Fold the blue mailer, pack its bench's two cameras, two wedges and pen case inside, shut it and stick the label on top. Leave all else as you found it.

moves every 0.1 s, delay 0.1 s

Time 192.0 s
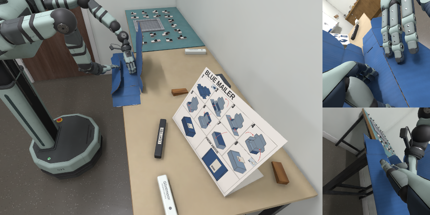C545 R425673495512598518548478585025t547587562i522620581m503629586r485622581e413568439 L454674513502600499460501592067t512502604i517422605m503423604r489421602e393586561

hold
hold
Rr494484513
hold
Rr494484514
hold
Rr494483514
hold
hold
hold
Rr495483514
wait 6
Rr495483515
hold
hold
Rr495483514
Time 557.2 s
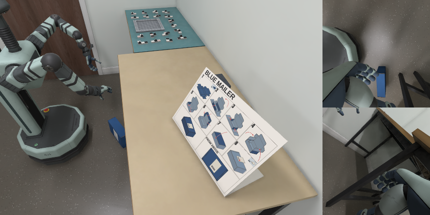C545 R407727512512597522546475585060t513503604i518575606m503576605r489576602e371625456 L373724599582555485556418511060t512497605i518424605m503425606r489424602e298645637

R499509499e499511500 L499509499e501511500
R499506499e500507501 L500506500e502506500
Re501504501
L499501499
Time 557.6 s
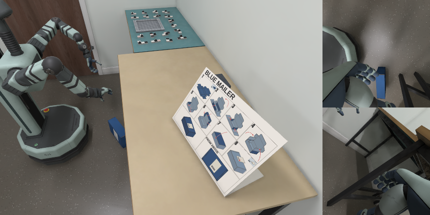C545 R407730512512597522546474585060t513503604i518575606m503576605r489576602e370629456 L373728599583555485556418511060t512497605i518424605m503425606r489424602e298650637

hold
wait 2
R499502500 L500501500
R499506500e501507500 L500505500e501506500
R500510499e500512500 L499511499e501512500
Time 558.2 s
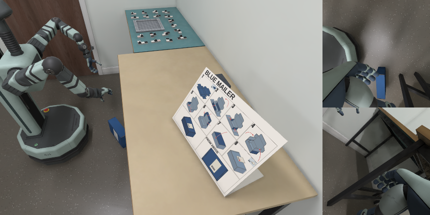C545 R407731512512597522546475585060t513503604i518575606m503576605r489576602e370630456 L373728599583555485556418511060t512497605i518424605m503425606r489424602e298650637

R500515499e500517500 L499515499e501516500
R499519500e501520500 L500518500e501518500
R499523500e502524501 L500523500e502520500
R500524499e502525501 L499525499e503521500
